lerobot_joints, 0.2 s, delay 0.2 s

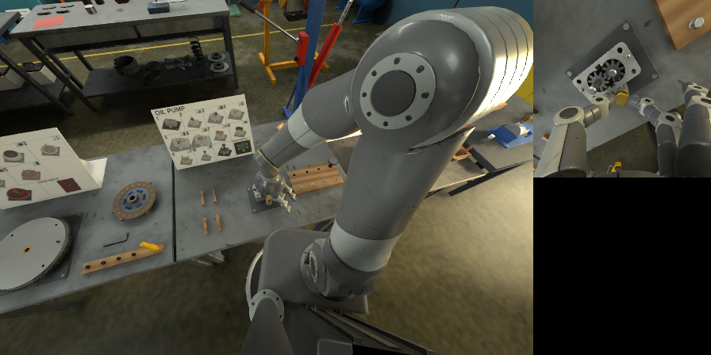R joints -10 14 29 142 -23 31 148, 322 199 79, 0 0 -100, -25 -97 0, 18, tips 0 -22 175, 30 105 172, 0 19 178, -30 100 173. Torso joints 759. Base. Head 8 60. Camera 6 166 792, 50 7 -87, 14 -99 0
{"j1.pos": -9.7, "j2.pos": 14.5, "j3.pos": 28.8, "j4.pos": 141.6, "j5.pos": -23.2, "j6.pos": 30.8, "j7.pos": 148.4, "grip.pos": 12, "thumb_x.pos": 0.0, "thumb_y.pos": -22.1, "thumb_z.pos": 175.0, "index_x.pos": 30.3, "index_y.pos": 104.9, "index_z.pos": 171.6, "middle_x.pos": 0.0, "middle_y.pos": 19.0, "middle_z.pos": 177.6, "ring_x.pos": -30.3, "ring_y.pos": 99.6, "ring_z.pos": 173.4, "t1.pos": 759.1, "forward.pos": 0.0, "left.pos": 0.0, "turn_left.pos": 0.0, "pan.pos": 8.0, "tilt.pos": 60.0}

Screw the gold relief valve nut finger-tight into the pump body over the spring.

{"j1.pos": -9.7, "j2.pos": 14.6, "j3.pos": 28.9, "j4.pos": 141.6, "j5.pos": -23.3, "j6.pos": 30.9, "j7.pos": 148.2, "grip.pos": 12, "thumb_x.pos": 0.0, "thumb_y.pos": -24.2, "thumb_z.pos": 175.0, "index_x.pos": 30.3, "index_y.pos": 101.4, "index_z.pos": 173.6, "middle_x.pos": 0.0, "middle_y.pos": 20.1, "middle_z.pos": 177.7, "ring_x.pos": -30.3, "ring_y.pos": 96.2, "ring_z.pos": 175.2, "t1.pos": 759.0, "forward.pos": 0.1, "left.pos": 0.0, "turn_left.pos": 0.0, "pan.pos": 8.0, "tilt.pos": 59.9}
